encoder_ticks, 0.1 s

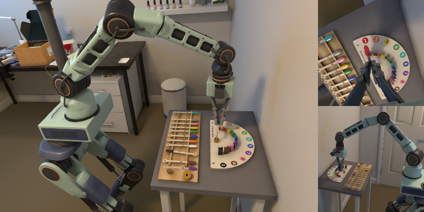R joints 17 44 31 83 -25 60 -61, 601 31 76, 0 0 -100, 99 -16 0, 7. Torso joints 294. Base. Camera 549 -745 648, -20 82 -54, 98 17 -10
2238,2553,2400,2988,1765,2728,1350,7,294,0,0,2048

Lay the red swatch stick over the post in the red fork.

2238,2555,2399,2991,1764,2723,1350,0,294,0,0,2048
